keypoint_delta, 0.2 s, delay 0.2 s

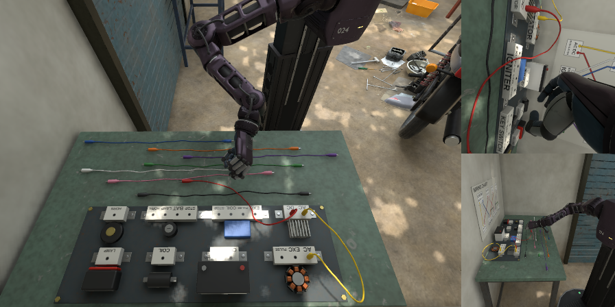R -13 530 300, -72 58 -39, 44 -6 -90, 9, tips 15 24 91, 15 55 91, 6 37 62, -8 34 55, -18 33 50. Base. Camera 636, 0 83 56, 100 0 0

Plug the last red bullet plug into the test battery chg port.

R455505483493507589471510574t500499500i500500500m500500500r500500499l501500500 B500500500
